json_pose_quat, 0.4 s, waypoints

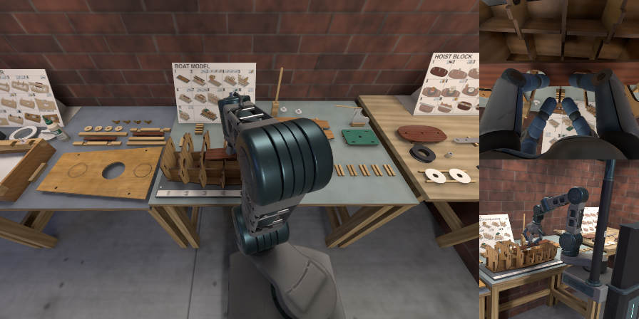R 530 157 121, 43 -7 -90, 63 74 24, 35, tips 0 -34 157, 35 0 158, 0 20 152, -19 0 152. Base. Head 0 52. Camera 15 165 665, 62 0 -78, 0 -100 0
{"arm": {"position": [0.530, 0.157, 0.121], "rotation": [0.216, 0.359, 0.907, 0.049], "gripper": 0.035, "thumb": [0.000, -0.034, 0.157], "index": [0.035, 0.000, 0.158], "middle": [0.000, 0.020, 0.152], "ring": [-0.019, 0.000, 0.152]}, "base": [0.000, 0.000, 0.000], "head": [0.001, 0.899]}

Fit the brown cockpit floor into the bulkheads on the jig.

{"arm": {"position": [0.533, 0.159, 0.079], "rotation": [0.143, 0.374, 0.916, 0.032], "gripper": 0.020, "thumb": [0.000, -0.023, 0.153], "index": [0.017, 0.000, 0.151], "middle": [0.000, 0.019, 0.152]}}
